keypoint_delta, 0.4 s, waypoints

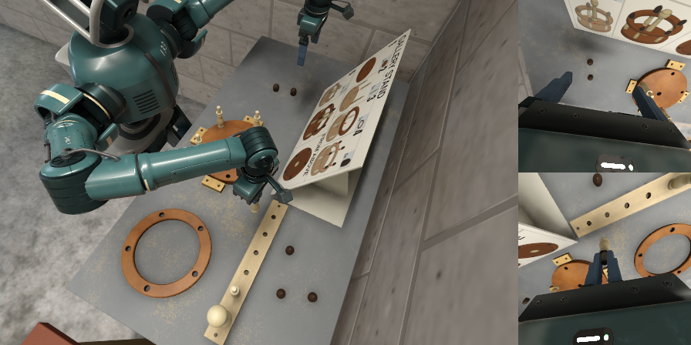R 6 637 294, -1 100 -1, -58 -1 -81, 10. L 165 569 760, -1 100 0, -44 0 -90, 110. Base. Camera 820, 2 87 49, 100 -2 0

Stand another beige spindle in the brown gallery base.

R522493662494499492505499508 L500500500
